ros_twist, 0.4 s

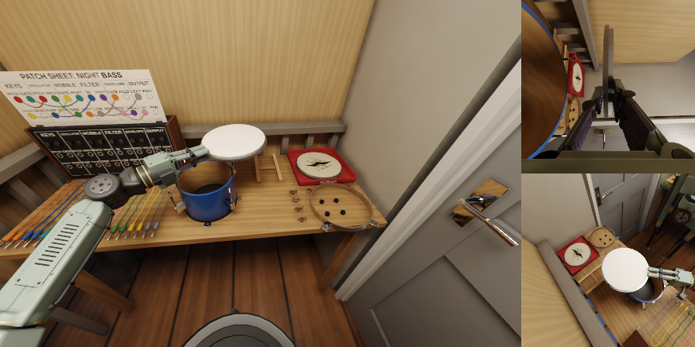R 732 26 236, 43 -90 2, -3 1 100, 15. Head -16 39. Camera 238 -24 531, 75 -21 -63, -28 -96 0

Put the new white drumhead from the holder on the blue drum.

twist: {linear: {x: -0.020, y: 0.240, z: -0.056}, angular: {x: 0.05, y: 0.04, z: -0.36}}
gripper: {position: 0.000}
head: {pan: 0.00, tilt: 0.00}
